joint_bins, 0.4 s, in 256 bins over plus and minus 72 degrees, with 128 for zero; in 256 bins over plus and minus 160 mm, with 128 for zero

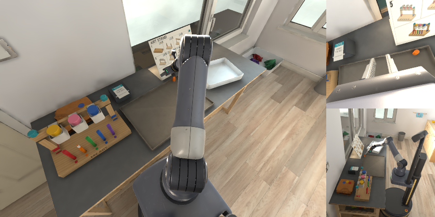R joints 37 59 64 51 46 -79, 647 -284 160, 60 24 -76, 21 -97 -14, 32. Torso joints 527. Base. Camera 5 114 784, 51 -31 -80, -52 -86 0

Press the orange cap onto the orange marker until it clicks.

137 153 98 142 128 108 74 128 128 128 128
